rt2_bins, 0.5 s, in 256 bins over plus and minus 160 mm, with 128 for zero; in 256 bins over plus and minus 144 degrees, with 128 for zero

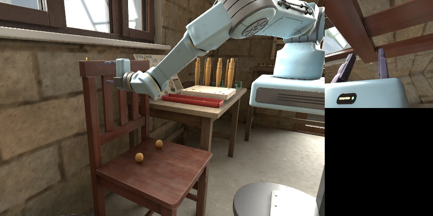R 657 345 804, 100 3 -3, -3 4 -100, 57. Camera 115 873 892, 49 -83 -25, -86 -51 1

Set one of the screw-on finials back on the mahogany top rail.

0 71 111 62 150 149 133 57
